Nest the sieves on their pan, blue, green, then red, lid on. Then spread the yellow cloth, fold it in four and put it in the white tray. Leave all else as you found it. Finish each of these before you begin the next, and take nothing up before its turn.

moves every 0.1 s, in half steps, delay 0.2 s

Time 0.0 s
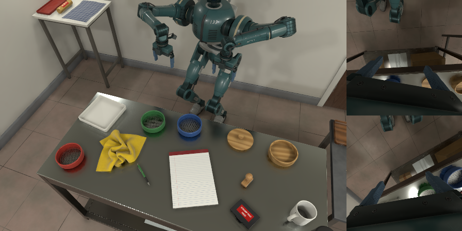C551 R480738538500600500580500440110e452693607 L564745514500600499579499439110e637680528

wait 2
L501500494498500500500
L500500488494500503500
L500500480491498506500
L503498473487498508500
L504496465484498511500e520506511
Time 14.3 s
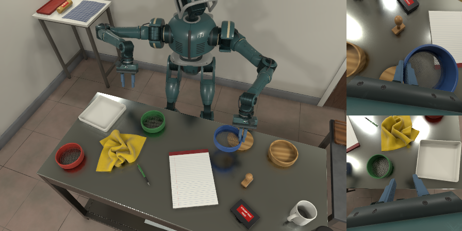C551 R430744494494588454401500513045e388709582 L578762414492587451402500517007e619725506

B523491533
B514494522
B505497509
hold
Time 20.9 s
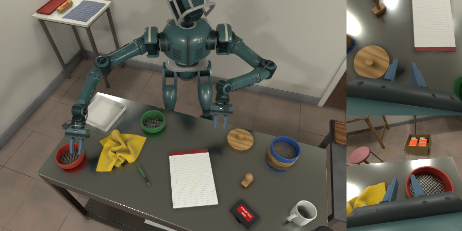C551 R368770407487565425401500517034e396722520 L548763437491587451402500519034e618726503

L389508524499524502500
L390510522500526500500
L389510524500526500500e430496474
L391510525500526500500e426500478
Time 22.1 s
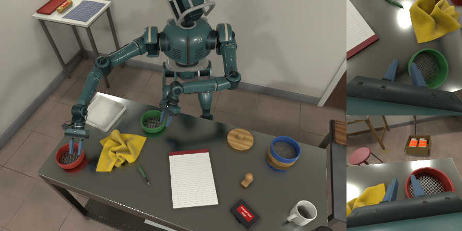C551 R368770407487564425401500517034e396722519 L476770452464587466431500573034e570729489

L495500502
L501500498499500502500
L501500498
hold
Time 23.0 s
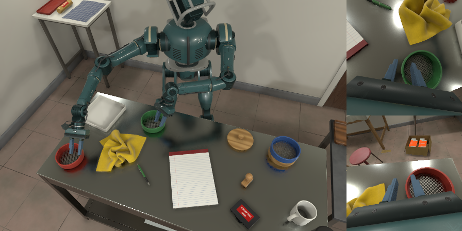C551 R368770407487564425401500517034e396722519 L470772453462587468435500576034e563731490

L497540501
L500534500
L500520500
hold
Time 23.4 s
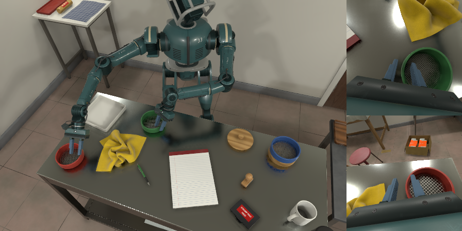C551 R368770407487564425401500517034e396722519 L469782453462587468435500576034e563736491

hold
L500500500500500500466
hold
hold
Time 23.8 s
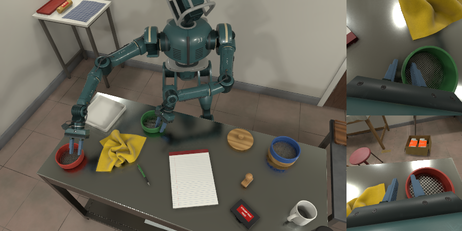C551 R368770407487564425401500517034e396722519 L469785453462587468435500576034e563737491

hold
hold
hold
hold
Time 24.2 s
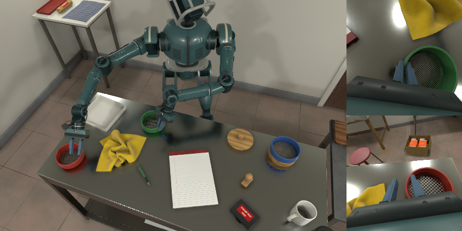C551 R368770407487564425401500517034e396722519 L469785453462587468435500576007e563737491

hold
L503466499
L511436497500496500500
L538430488500488500500
L570444477500480500500
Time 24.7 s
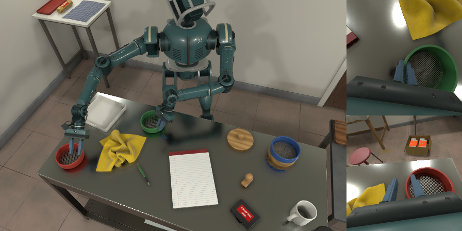C551 R368770407487564425401500517034e396722519 L469783453462587468435500576006e563736491

L590454469500472500500
L597466469500470500500
L599472469500472500500
L600474470503472499500
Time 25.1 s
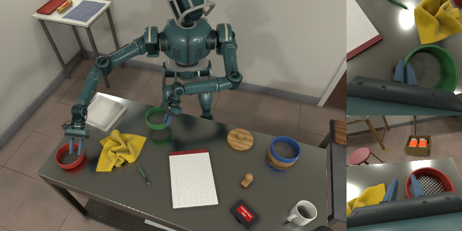C551 R368770407487564425401500517034e396722519 L483769449467586462425500566006e573729489

L602476471503472499500
L601478473500474500500
L603482474500476500500
L603482474500476500500
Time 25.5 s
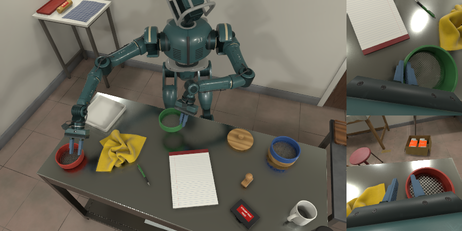C551 R368770407487564425401500517034e396722519 L505763442475587457413500549006e589726491

L602484476500476500500
L604486477501478498500
L602488476501478498500
L602488476500478500500
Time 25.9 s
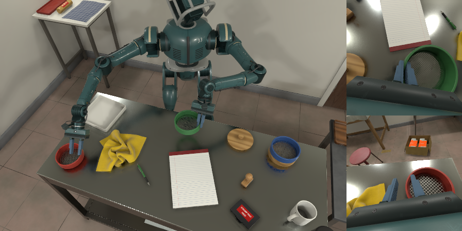C551 R368770407487564425401500517034e396722519 L528760437484586452405500532006e604725495

L604488477500480500500
L606488478500480500500
L604490477500478500500
L604492477500478500500
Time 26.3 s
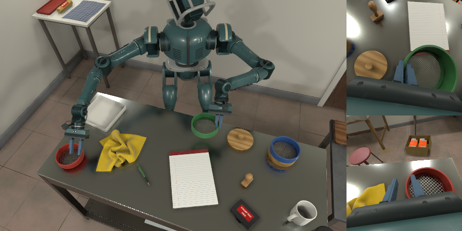C551 R368770407487564425401500517034e396722519 L551757432492587451401500517006e615724502

L604494477500478500500e536490530
L605496475500478500500
L603498474500476500500
L603500474500476500500
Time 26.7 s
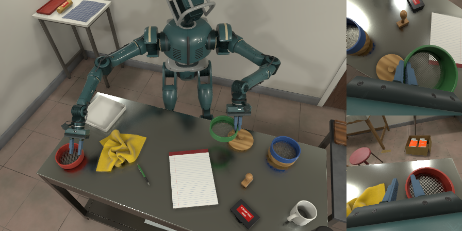C551 R368770407487564425401500517034e396722519 L574755427500587450400500500006e624723508

L603502474498476499500
L601506473498474499500
L602512471500474500500
L601516469500474500500
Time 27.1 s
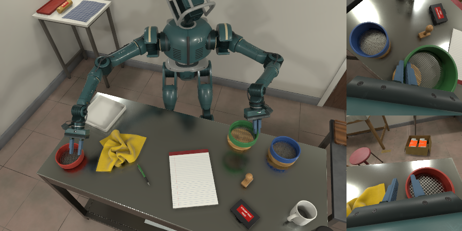C551 R368770407487564425401500517034e396722519 L597755421509587451402500482006e628722512

L599518469498472499500
L596518470498472499500
L585516474501476498500
L565512477500482500500
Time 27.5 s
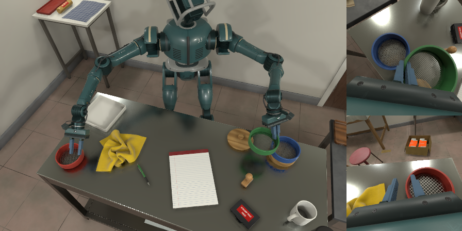C551 R368770407487564425401500517034e396722519 L619759415518587454407500462006e628723512

L536506487498490499500
L512502495
hold
hold
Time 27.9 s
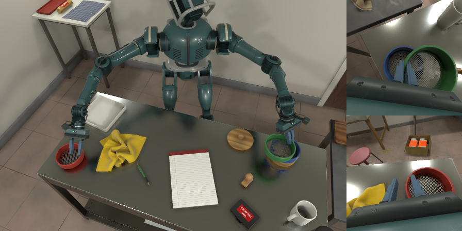C551 R368770407487564425401500517034e396722519 L634761410525587457414500450006e624723508

hold
hold
L520502513
L540506523
L553510527
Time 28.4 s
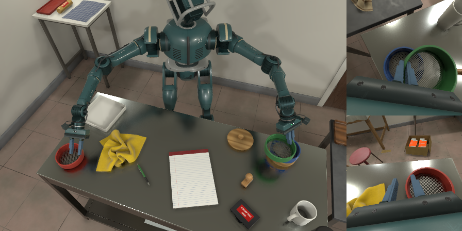C551 R368770407487564425401500517034e396722519 L634762410525587457414500450006e624723508

L548510525
L536512518
L520516513
L510520507
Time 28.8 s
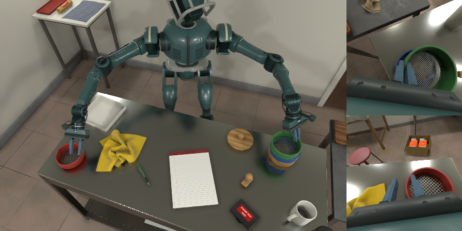C551 R368770407487564425401500517034e396722519 L644764415525587457414500450006e630724514

L504520502
L500514500
L500510500
hold
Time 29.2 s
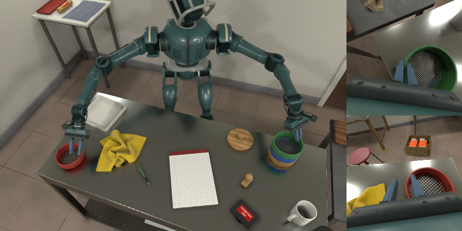C551 R368770407487564425401500517034e396722519 L647768417525587457414500450006e631726516

hold
hold
L500500500500500500520
hold
hold
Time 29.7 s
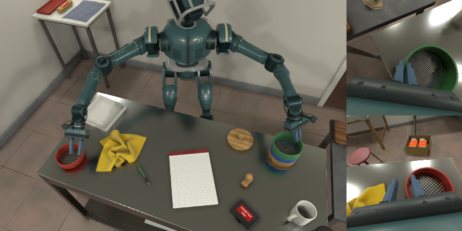C551 R368770407487564425401500517034e396722519 L647769417525587457413500450006e631726516

hold
hold
hold
L500482500
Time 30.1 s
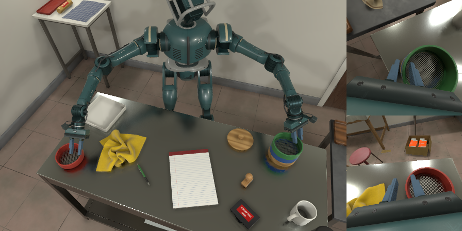C551 R368770407487564425401500517034e396722519 L647769417525587457413500450026e631726516

L500448500
L486432518500504500500
L463440546502512501500
L447460569504520500500
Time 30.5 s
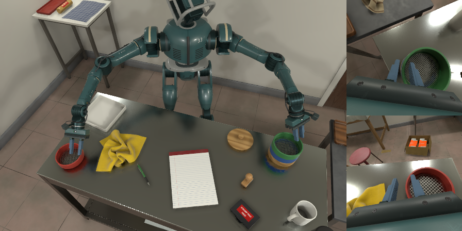C551 R368770407487564425401500517034e396722519 L647762417525586456413500450026e631725516

L437476580506524501500
L431486586505524503500e541488566
L430490588505524503500
R499500502 L430488590505526503500
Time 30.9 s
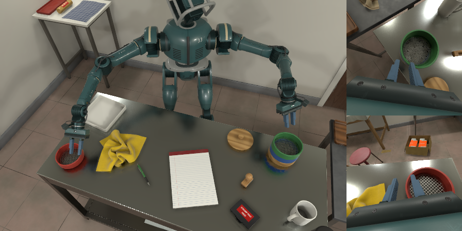C551 R368770407487564425401500517034e396722519 L635754433518588455407501464026e640722527

L430488590505526503500
L430488588507526504500
L430488588507526504500
L433488583505524503500
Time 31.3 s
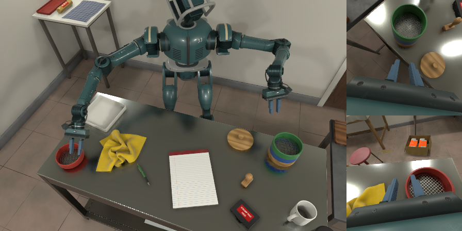C551 R368770407487564425401500517034e396722520 L619751452509589455402501482026e646720541

L442490574505520503500
L460494552504514502500
L480498526504508502500
hold
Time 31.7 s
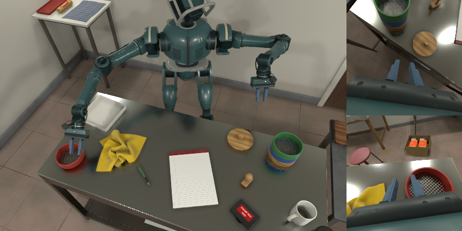C551 R368770407487564425401500517034e396722520 L606748468501590457400500498026e648719550

hold
L498500499500500500500
hold
hold
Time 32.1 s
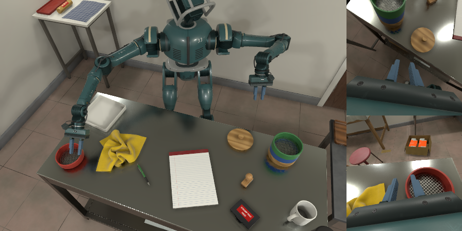C551 R368770407487564425401500517034e396722520 L605748470500591458400500500026e649719551

R502524501
R505546503
R504552502
R502546501
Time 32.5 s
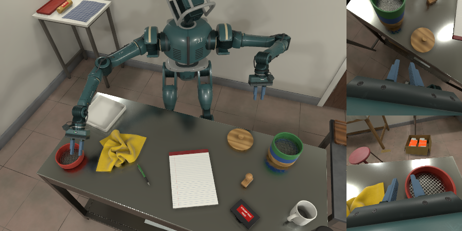C551 R368774407487564425401500517034e396723520 L605748470500591458400500500026e649719551

R502542501
R500536500
R500522500
hold
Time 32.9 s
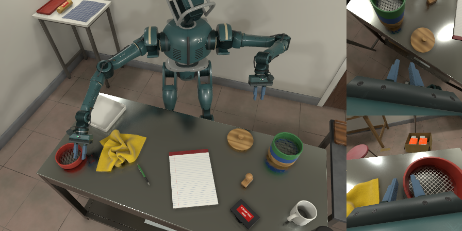C551 R369784407487564425401500517034e398728518 L605748470500591458400500500026e649719551

hold
R500500500500500500466
hold
hold
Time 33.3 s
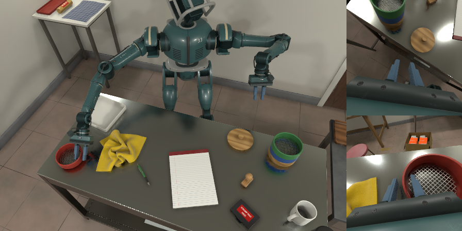C551 R369786407487564425401500517034e398730518 L605748470500591458400500500026e649719551

hold
hold
hold
hold
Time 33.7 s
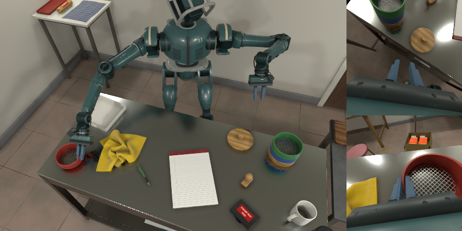C551 R369786407487564425401500517008e398730518 L605748470500591458400500500026e649719551

hold
R500468500
R500436500
R499424502
R499438502
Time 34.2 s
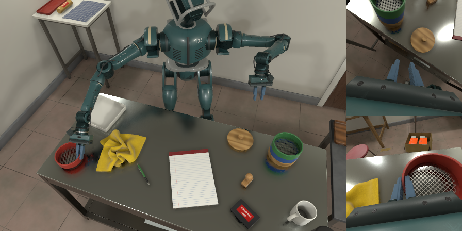C551 R369781407487564424401500517008e398729518 L605748470500591458400500500026e649719551

R500466500
hold
hold
hold
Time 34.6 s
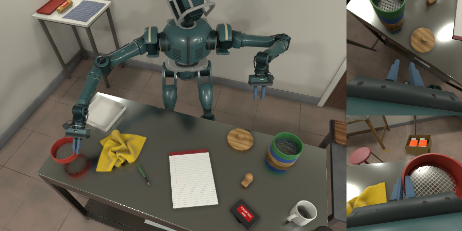C551 R369771408487564425401500517008e395722521 L605748470500591458400500500026e649719551

B502504505
B505510515
B509517526
R504496497 B512523534
R501498498 B515528541
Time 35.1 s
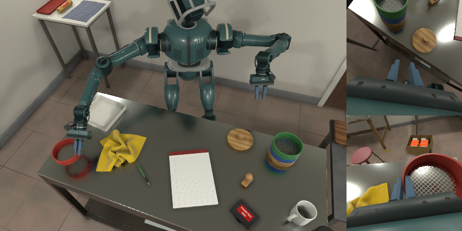C551 R374771404489564424401500515008e398723518 L608748471501591458400500498026e651719552

B517532547
B518534550
B518534550
B517533548
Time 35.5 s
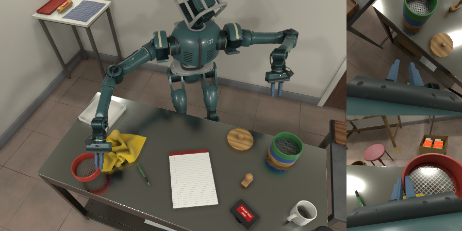C551 R408771382498564423400500503008e419722497 L633748477506591458401500486026e665719563

B515530545
B513525539
B511520531
B508514521
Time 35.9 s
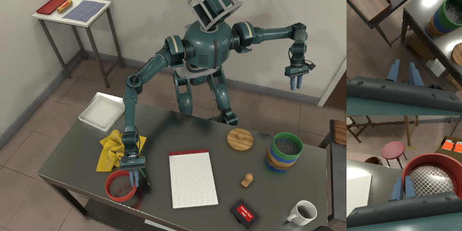C551 R453771361509564424401500488008e447722477 L662748488512591459404500472026e680719578

B504507511
hold
hold
hold
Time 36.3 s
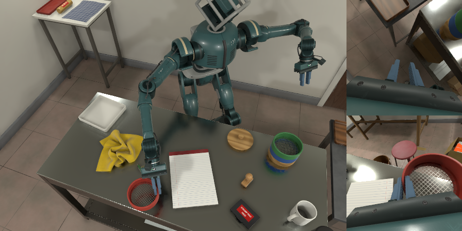C551 R475771354514564425402500481008e460722469 L674748495514591460406500465026e687719586

hold
hold
hold
R506498503
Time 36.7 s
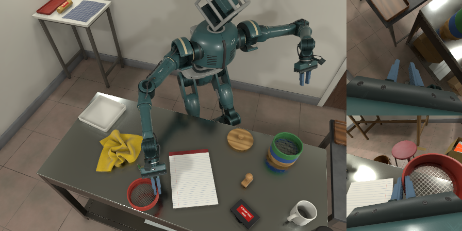C551 R475771354515564425402500481008e460722469 L674748495515591460406500465026e686719586

R535492511500494500500
R567484520500488500500
R591478525500484500500
R601476530500482500500
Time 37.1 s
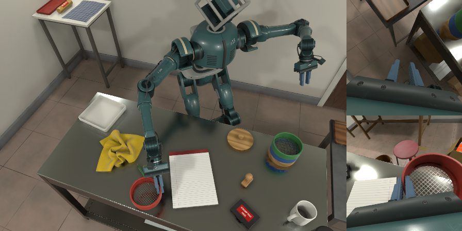C551 R480770355517564425402500478008e459722470 L674748495515591460406500465026e686719586

R602478532500482500500
R602476532500482500500
R603478533501484501500
R603478533500484500500e516480491
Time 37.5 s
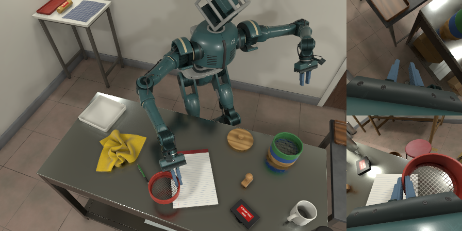C551 R502765362526564428406500466008e458718470 L674748495515591460406500465026e686719586

R605478534500484500500e520482487
R602478534500484500500e523482487
R600480536500484500500
R600480536500486500500
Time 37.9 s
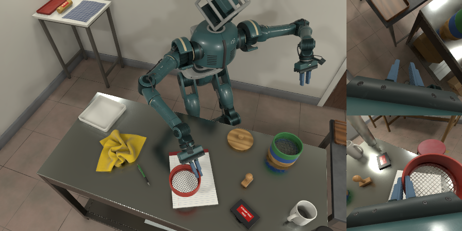C551 R524759370534564432411500455008e461714468 L674748495515591460406500465026e686719586

R603478536500486500500
R602480537500486500500
R602480537500486500500
R600480536500486500500e549480482
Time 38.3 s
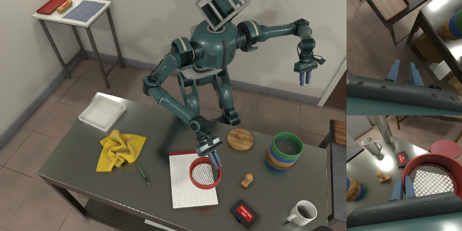C551 R546755378542564436416500445008e468711465 L674748495515591460406500465026e686719586

R600480536500486500500
R600480538500486500500
R600482538500486500500
R602484537500486500500
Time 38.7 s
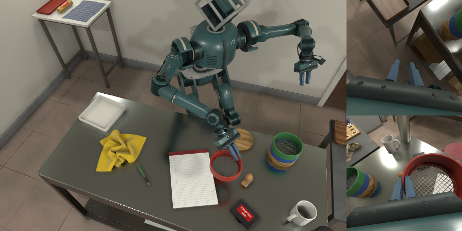C551 R568751386548564441422500437008e478708461 L674748495515591460406500465026e686719586

R602486537500484500500
R602488537500484500500e568490492
R603490539499484499500e575490493
R604492537497482500500
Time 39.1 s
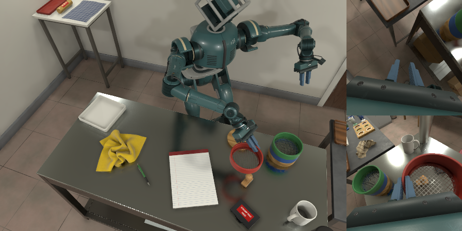C551 R590748395555565447430500429008e492707458 L674748495515591460406500465026e686719586

R603498536499480501500
R602504534500480500500
R600514533499478499500
R601522530499476499500
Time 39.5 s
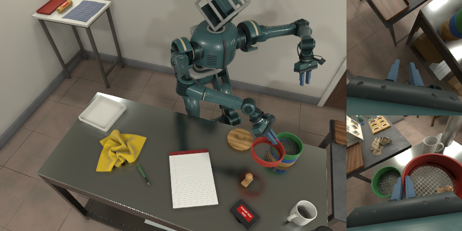C551 R613747403561565455441500419008e508706458 L674748495515591460406500465026e686719586

R587522527500478500500
R567518520500482500500
R536510510499490499500
R511502503
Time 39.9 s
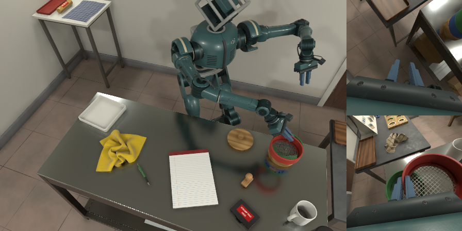C551 R633751410568565466455500411008e526713460 L674748495515591460406500465026e686719586

R500498500
hold
hold
R509504522
R519510545
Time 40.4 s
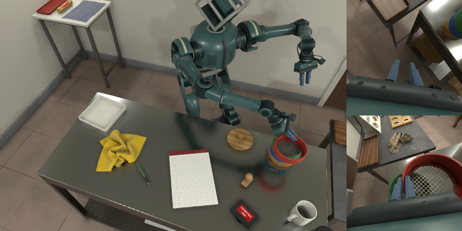C551 R637752411570564468458500409008e531716462 L674748495515591460406500465026e686719586

R524512553
R523512552
R519516542500498500500
R513520529
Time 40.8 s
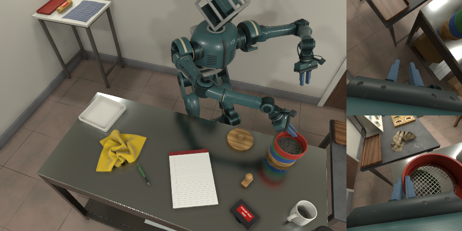C551 R640754418570564467457500409008e531714462 L674748495515591460406500465026e686719586

R506522516
R503520506
R500516500
R499510499
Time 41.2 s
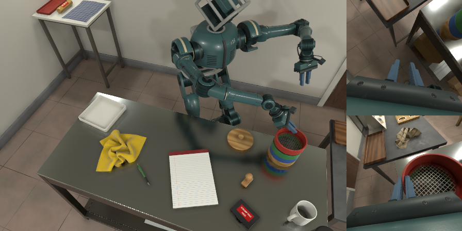C551 R643758425570564468458500409008e532714463 L674748495515591460406500465026e686719586

hold
R500502500
hold
R500500500
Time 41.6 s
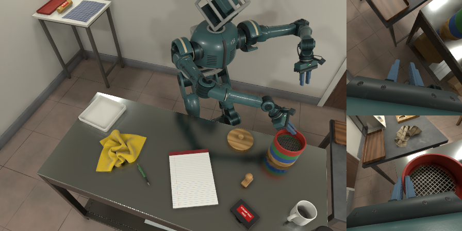C551 R643761425570564468458500409008e532716462 L674748495515591460406500465026e686719586

R500500500500500500518
hold
hold
hold
R500494500 L494502497500500500526
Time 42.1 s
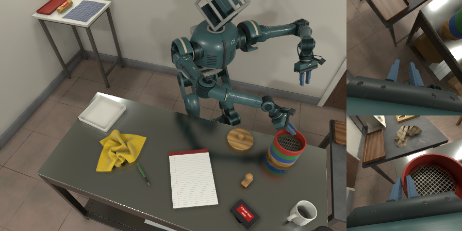C551 R643761425570564468458500409018e533716462 L674748495515591460406500465026e686719586

R500466500 L468508480500506500500
R493438501500502500500 L438516459499510499500
R462434503503506503500e464448493 L420520445497512500500
R429450505504508504500e431444487 L416522444497514500500
